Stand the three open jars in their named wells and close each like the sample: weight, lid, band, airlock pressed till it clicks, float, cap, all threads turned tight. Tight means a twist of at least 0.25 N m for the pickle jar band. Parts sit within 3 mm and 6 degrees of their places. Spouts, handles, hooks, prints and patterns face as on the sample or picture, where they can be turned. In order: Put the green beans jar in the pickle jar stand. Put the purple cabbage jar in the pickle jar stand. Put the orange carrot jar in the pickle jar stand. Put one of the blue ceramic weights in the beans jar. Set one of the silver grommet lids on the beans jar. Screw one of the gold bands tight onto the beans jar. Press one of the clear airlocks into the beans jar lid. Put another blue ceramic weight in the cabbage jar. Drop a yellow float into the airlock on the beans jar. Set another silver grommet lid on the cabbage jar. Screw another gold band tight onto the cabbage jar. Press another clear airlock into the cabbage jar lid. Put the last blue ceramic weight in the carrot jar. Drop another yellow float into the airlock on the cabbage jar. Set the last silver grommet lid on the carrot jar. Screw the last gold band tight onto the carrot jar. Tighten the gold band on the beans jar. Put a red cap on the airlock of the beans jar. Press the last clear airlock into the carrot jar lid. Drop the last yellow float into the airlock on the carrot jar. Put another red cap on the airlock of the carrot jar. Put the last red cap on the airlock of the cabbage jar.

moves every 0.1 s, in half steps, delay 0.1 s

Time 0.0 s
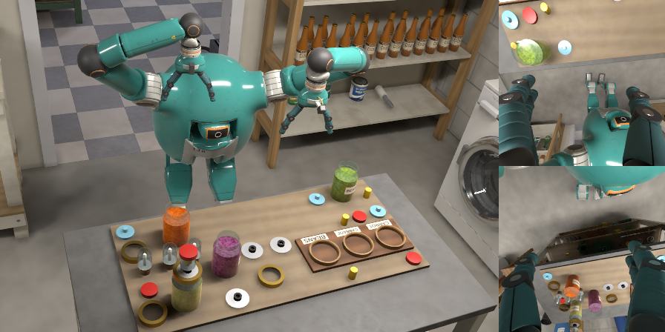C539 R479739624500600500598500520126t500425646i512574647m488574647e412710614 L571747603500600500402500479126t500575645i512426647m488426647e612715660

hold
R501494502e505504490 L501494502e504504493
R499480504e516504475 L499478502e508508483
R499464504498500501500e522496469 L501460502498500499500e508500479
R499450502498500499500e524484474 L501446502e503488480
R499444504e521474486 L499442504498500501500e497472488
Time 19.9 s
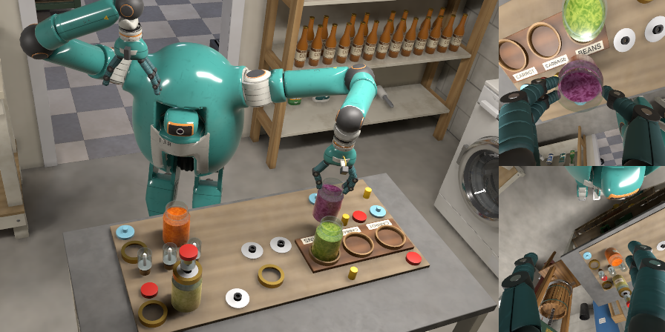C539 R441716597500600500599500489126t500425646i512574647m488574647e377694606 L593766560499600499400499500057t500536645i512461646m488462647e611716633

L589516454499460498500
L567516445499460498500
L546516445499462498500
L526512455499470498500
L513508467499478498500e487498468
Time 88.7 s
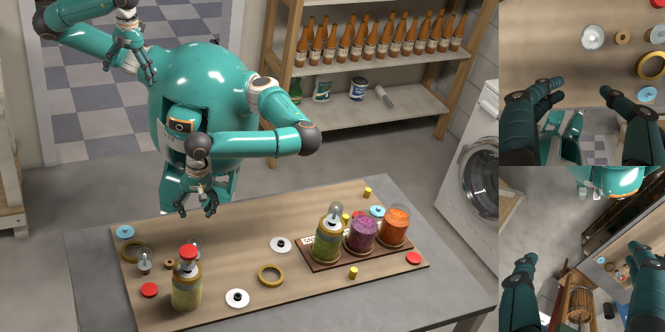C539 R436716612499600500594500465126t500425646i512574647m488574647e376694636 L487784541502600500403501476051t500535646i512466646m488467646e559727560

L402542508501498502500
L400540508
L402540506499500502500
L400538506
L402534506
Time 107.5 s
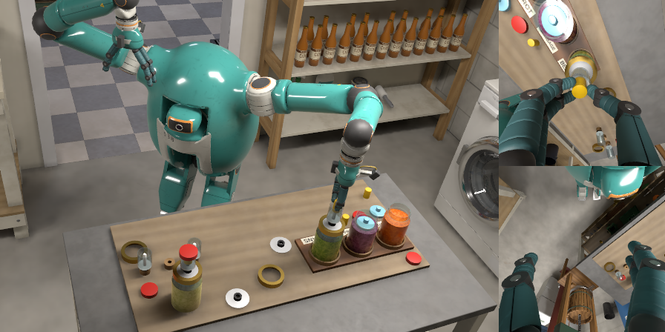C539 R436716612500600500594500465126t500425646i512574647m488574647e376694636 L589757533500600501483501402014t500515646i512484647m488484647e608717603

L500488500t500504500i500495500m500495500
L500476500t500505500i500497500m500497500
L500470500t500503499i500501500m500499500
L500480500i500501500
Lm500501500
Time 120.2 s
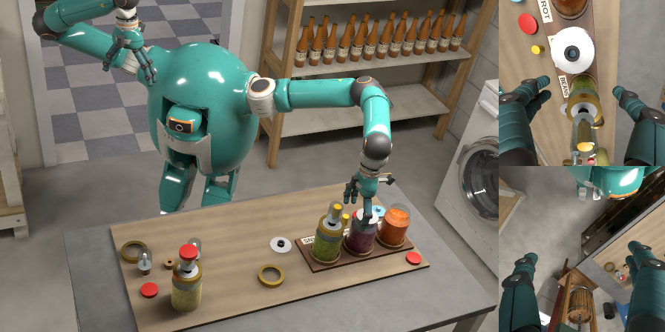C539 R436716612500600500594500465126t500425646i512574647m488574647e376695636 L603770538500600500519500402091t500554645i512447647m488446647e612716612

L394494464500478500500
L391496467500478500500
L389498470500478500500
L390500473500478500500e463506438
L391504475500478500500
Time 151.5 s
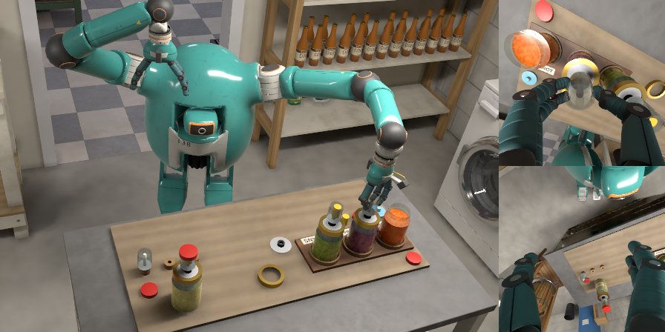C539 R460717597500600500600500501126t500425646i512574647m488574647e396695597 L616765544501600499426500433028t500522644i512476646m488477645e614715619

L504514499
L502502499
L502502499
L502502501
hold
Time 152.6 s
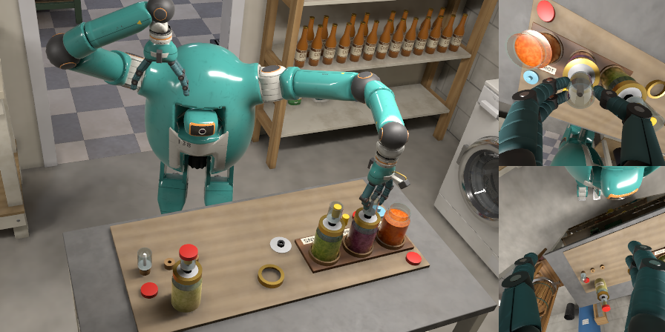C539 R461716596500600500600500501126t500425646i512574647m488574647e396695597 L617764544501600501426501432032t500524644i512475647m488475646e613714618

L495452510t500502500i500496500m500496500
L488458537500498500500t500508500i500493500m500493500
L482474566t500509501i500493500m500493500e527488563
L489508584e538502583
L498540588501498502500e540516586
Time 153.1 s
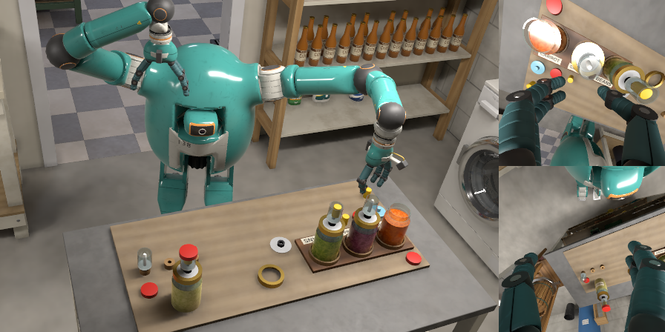C539 R461716596500600500600500501126t500425646i512574647m488574647e396695597 L614754554501600500427501432048t500533645i512468647m488468646e616711625

L511564580
L518578570502498501500
L525584559
L532586551500498500500
L539588547
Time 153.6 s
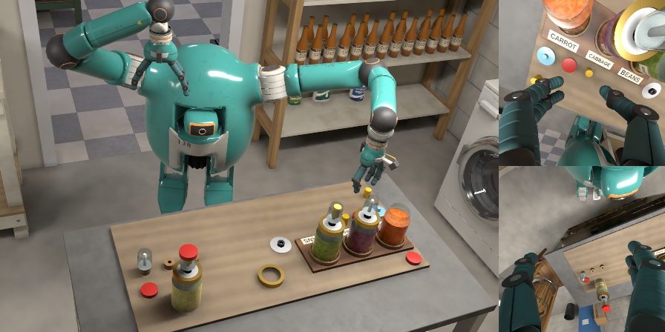C539 R461716596500600500600500501126t500425646i512574647m488574647e396695597 L618773573501600500428501431051t500535645i512466646m488466646e624717646

L544586544501498502500
L553582539501496502500
L558578533
L559564525
L555546517500498500500
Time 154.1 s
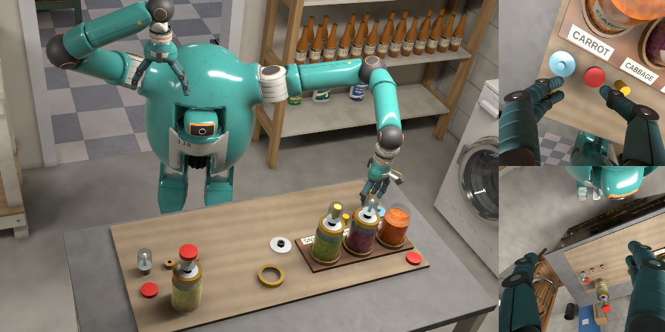C539 R461716597500600500600500501126t500425646i512574647m488574647e396695597 L631795584500600500429500429051t500535645i512466646m488466646e626720656

L545528512
L533516507
hold
L504502499
hold
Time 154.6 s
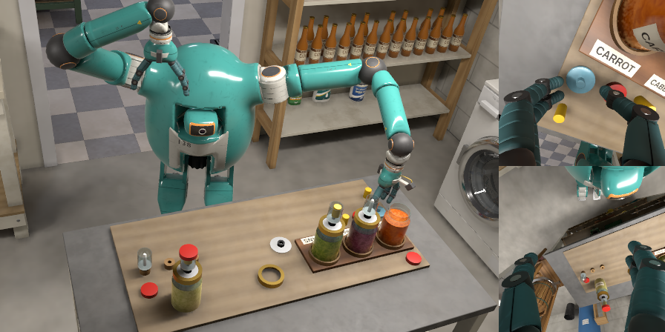C539 R461716597500600500600500501126t500425646i512574647m488574647e396695597 L640801586500600500430500429051t500535645i512466646m488466646e626721656

L500500500
Lt500496500i500504500m500504500
Lt500495500i500505500
L499502502498500499500t500495500i500505500m500504500
Lt500495500i500505500m500504500
Lt500495500i500505500m500504500
L500502500t500495500i500505500m500504500
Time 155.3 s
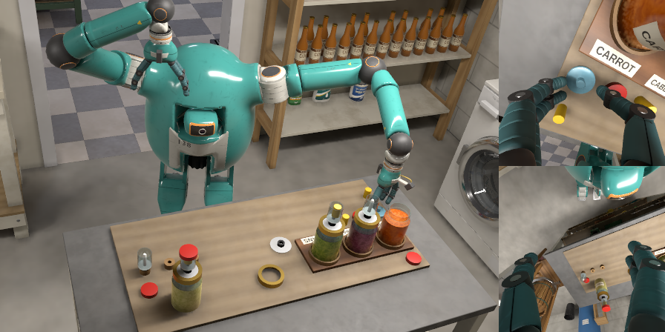C539 R461716597500600500600500501126t500425646i512574647m488574647e396695597 L640801586500600499430500429040t500528645i512472647m488471646e626721657

L500504500t500495500i500505500m500504500
Lt500495500i500505500m500504500
L500504500t500495500i500505500m500504500
L500510500t500495500i500505500m500504500
L500516500t500495500i500505500m500504500
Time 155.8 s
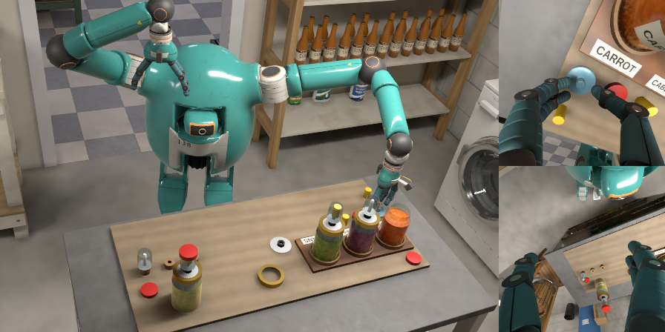C539 R461716597500600500600500501126t500425646i512574647m488574647e396695597 L640802586500600499430500429027t500521645i512479647m488476646e626721657

L500518500t500495500i500505500m500504500
L500516500t500495500i500505500m500504500
L500512500t500495500i500505500m500504500
L500506500t500495500i500505500m500504500
Lt500495500i500505500m500504500
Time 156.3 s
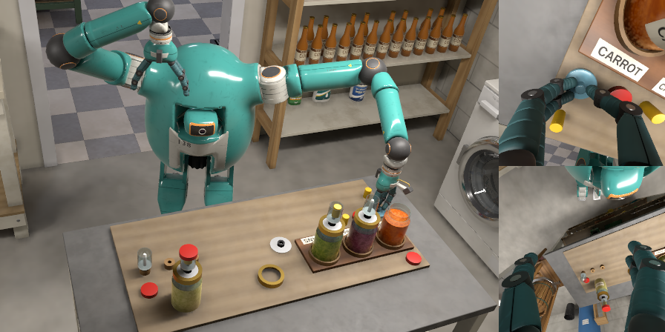C539 R461716597500600500600500501126t500425646i512574647m488574647e396695597 L640806586500600499430500429013t500514645i512486647m488482646e626721656

Lt500501500i500501500m500504500
Lt500501500m500504501
Lm500504501
Lm500505500
Lt500497499i500502499m500502499
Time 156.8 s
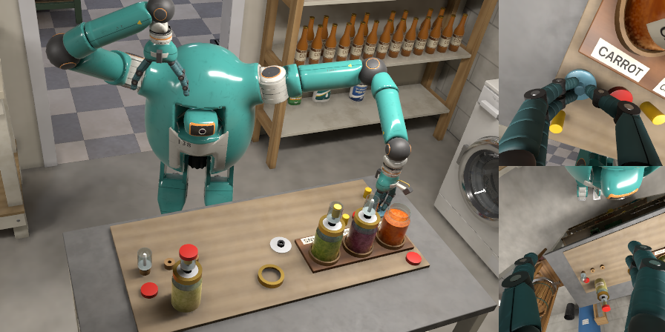C539 R461716597500600500600500501126t500425646i512574647m488574647e396695597 L640806586500600499430500429009t500513646i512488647m488487647e626721656

Lt500492497i500506498m500504498
Li500506498m500504498
Lt500491496i500507497m500506497
L500492500
L500482500500498500500m500507498
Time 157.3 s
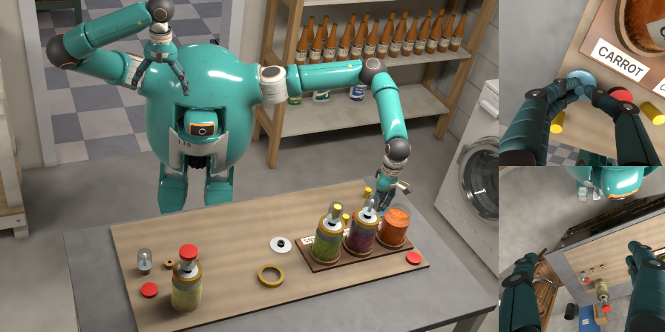C539 R461716597500600500600500501126t500425646i512574647m488574647e396695597 L640806586500600499430500429005t500511645i512489646m488489647e626721656

L500466500500494500500i500506498m500507498
L499448498500490500500
L501428496501484502500
L502414491501480502500t500491496i500507497
L501406483502478499500t500489495i500508497m500509496
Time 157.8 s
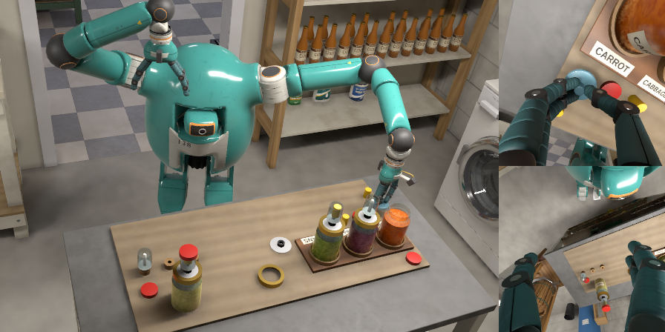C539 R461716597500600500600500501126t500425646i512574647m488574647e396695597 L640795586500600499435500424005t500511645i512489646m488489647e626720658

L502404472502478499500t500488495i500509497
L504408457501478502500m500510496
L506416442501478502500
L507440425502478499500i500509496e483484413
L507464410502480499500
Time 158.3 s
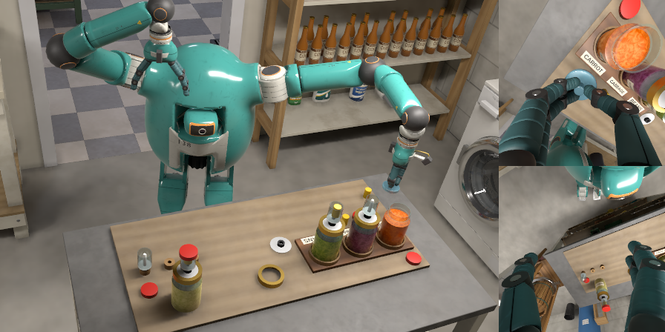C539 R461716597500600500600500501126t500425646i512574647m488574647e396695597 L641770577499600500453499412004t500510645i512490646m488489646e625718650

L508484414499480498500
L509508429499478498500
L508514448500482500500
L505514467500486500500
L502508485
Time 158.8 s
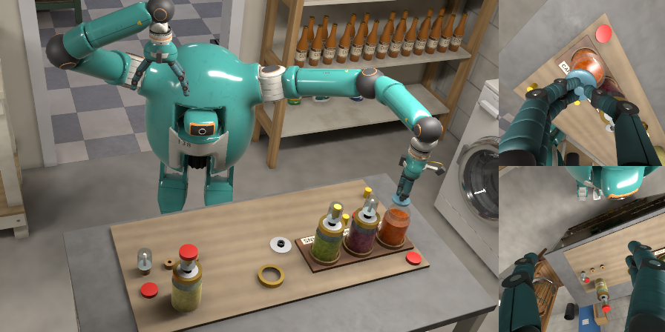C539 R461716596500600500600500501126t500425646i512574647m488574647e396695597 L643767557499600501470500405004t500510645i512490646m488489646e618716627

hold
L500500500
hold
hold
L501506496
L502510493
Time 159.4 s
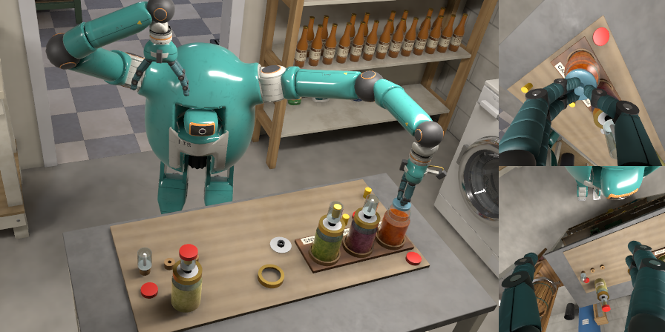C539 R461716597500600500600500501126t500425646i512574647m488574647e396695597 L643769554500600500473500404004t500510645i512490646m488489646e617717624

L500516494
L499520498
L500524500
L500524500
L500524500
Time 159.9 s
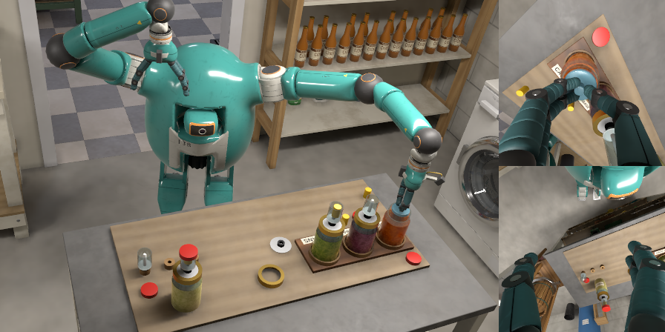C539 R461716597500600500600500501126t500425646i512574647m488574647e396695597 L643773554500600500473500404004t500510645i512490646m488489646e618718624

L500524500
L500518500
L500510500
hold
hold
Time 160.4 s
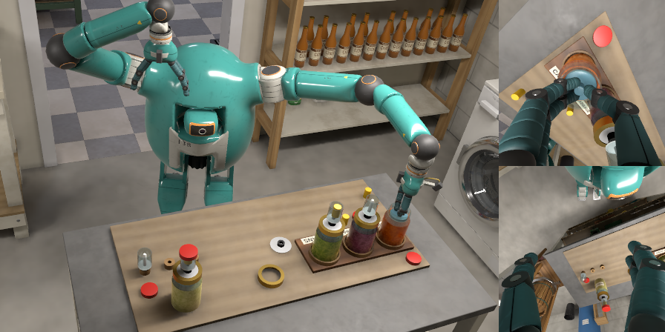C539 R461716597500600500600500501126t500425646i512574647m488574647e396695597 L643778554500600500473500404004t500510645i512490646m488489646e618720624

hold
L500500500t500494498i500505498m500505498
L500502500t500500501i500501500m500501500
Lt500501500i500498500m500498500
Lt500502499i500497500m500497500
L500494500
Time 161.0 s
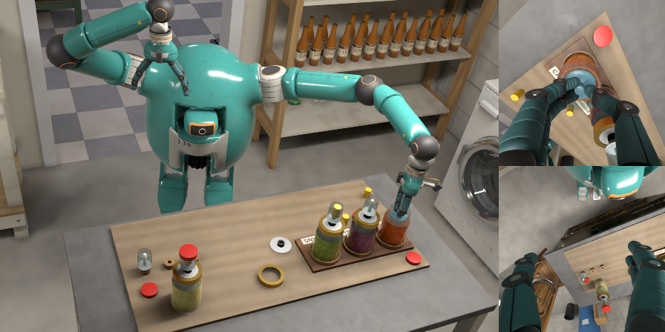C539 R461716596500600500600500501126t500425646i512574647m488574647e396695597 L643779554500600500473500404008t500513646i512488646m488487647e618720624

L500486500
L500476500t500501500i500499500
L500472500t500502500i500499500
L500480500t500502501
Li500499500
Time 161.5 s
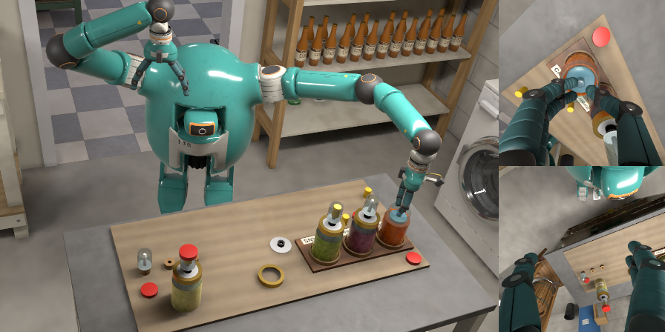C539 R461716597500600500600500501126t500425646i512574647m488574647e396695597 L643773554500600500473500404011t500514645i512486646m488486647e618719624

hold
hold
L499494504t500508500i500492500m500491500
L498486509t500513500i500487500m500487500
L498476523500498500500m500488500
L495474541
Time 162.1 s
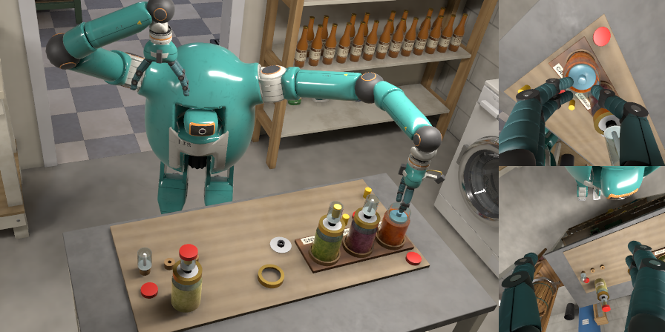C539 R461716596500600500600500501126t500425646i512574647m488574647e396695597 L643770556500600500473500404033t500526646i512476646m488476647e619718626

L484480561500498500500
L470494575500498500500
L454522572500498500500
L444550558500496500500
L436570537
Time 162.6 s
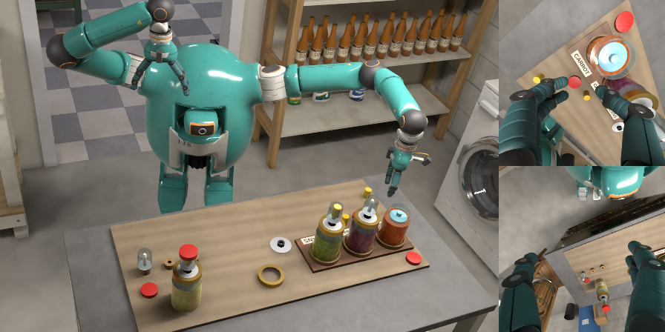C539 R461716597500600500600500501126t500425646i512574647m488574647e396695597 L636771572500600500475500403039t500528646i512473646m488473647e624717644

L433576521502498501500
L431580505502498501500
L431576493501496502500
L439564484
L451550481500498500500
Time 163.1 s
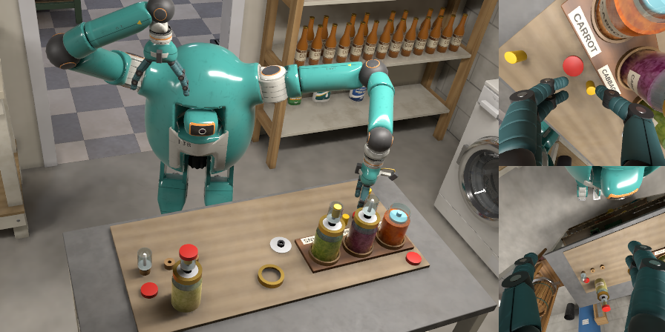C539 R461716597500600500600500501126t500425646i512574647m488574647e396695597 L617791574500600500478500402039t500528646i512473646m488473647e625719648

L463534480500498500500
L474522483
L487510491
hold
hold
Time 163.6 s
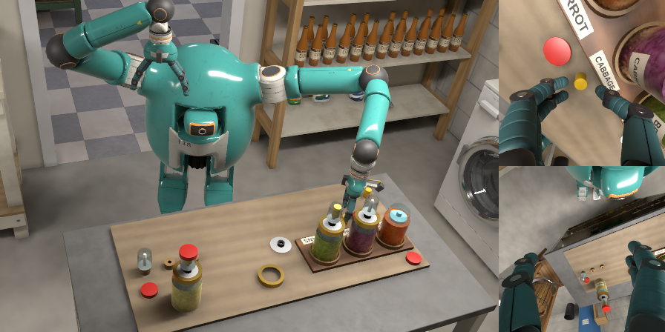C539 R461716597500600500600500501126t500425646i512574647m488574647e396695597 L610798571500600500479500402039t500528646i512473646m488473647e624720642

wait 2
L500512500t500495500i500504500m500505500
L498524501498500499500t500494500i500505500
L498530501t500494500m500505500e496496493
L498526501t500494500i500505500m500505500e497498490
L499516498t500494500i500505500m500505500
